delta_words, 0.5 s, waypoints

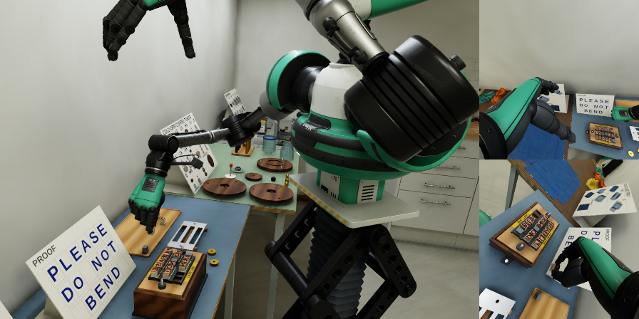R -206 474 847, -9 98 15, -15 14 -98, 3, tips 15 34 124, 16 59 125, 7 45 63, -10 42 56, -22 41 51. L -134 16 583, -12 94 33, 94 0 34, 96, tips 15 12 123, 21 -106 124, 4 -106 125, -13 -107 122, -28 -104 102. Base. Camera 611, 2 31 95, 100 -6 0

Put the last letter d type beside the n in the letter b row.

R right 50 up 2 near 66 tipaway 9 ccw 44 tipright 6 close 3t501512496i502489496m500500500r500501499l501499500 L left 1 tipaway 0 B500500500
